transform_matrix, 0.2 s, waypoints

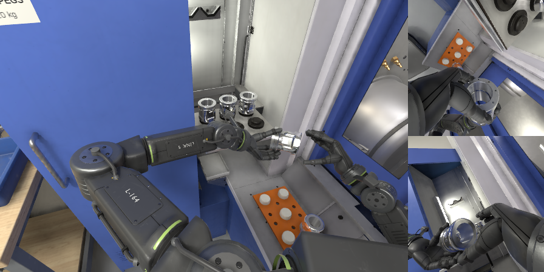R 490 -5 1060, 21 97 -8, 88 -16 45, 81, tips 12 -11 103, 17 87 105, 3 89 106, -11 90 102, -24 88 86. L 508 85 1058, 33 -93 13, -12 10 99, 71, tips 11 3 105, 18 -85 106, 3 -75 106, -10 -78 102, -23 -79 90. Base. Camera 5 220 1478, 75 14 -64, 17 -99 -2
right matrix: -0.430 0.877 0.213 0.490 0.164 -0.156 0.974 -0.005 0.888 0.454 -0.076 1.060; gripper: 0.081; thumb: 0.012 -0.011 0.103; index: 0.017 0.087 0.105; middle: 0.003 0.089 0.106; ring: -0.011 0.090 0.102; little: -0.024 0.088 0.086
left matrix: 0.934 -0.125 0.335 0.508 0.347 0.098 -0.933 0.085 0.084 0.987 0.134 1.058; gripper: 0.071; thumb: 0.011 0.003 0.105; index: 0.018 -0.085 0.106; middle: 0.003 -0.075 0.106; ring: -0.010 -0.078 0.102; little: -0.023 -0.079 0.090
base: 0.000 0.000 0.000

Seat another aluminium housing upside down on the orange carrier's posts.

right matrix: -0.430 0.877 0.213 0.490 0.164 -0.156 0.974 -0.005 0.888 0.454 -0.077 1.060; thumb: 0.012 -0.011 0.102; index: 0.017 0.090 0.104
left matrix: 0.934 -0.126 0.334 0.508 0.347 0.100 -0.932 0.084 0.084 0.987 0.137 1.059; gripper: 0.056; thumb: 0.016 -0.041 0.102; index: 0.016 -0.054 0.108; middle: 0.004 -0.063 0.104
